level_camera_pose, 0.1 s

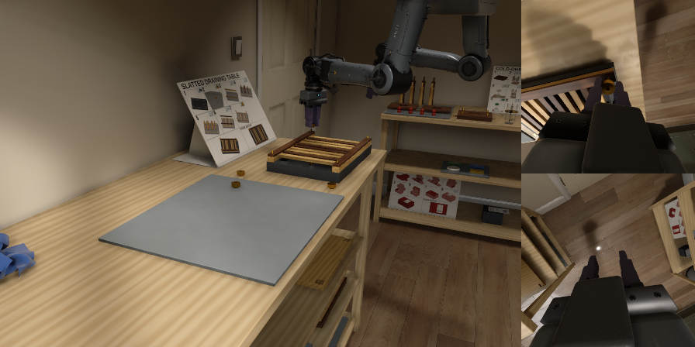R 497 325 2041, -12 94 33, 67 -18 73, 40. L 194 377 1678, 0 100 0, 80 0 61, 25. Base. Camera 469, 0 32 95, 100 0 0
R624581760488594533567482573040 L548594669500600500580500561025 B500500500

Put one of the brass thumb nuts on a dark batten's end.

L548595670500600500580500561000
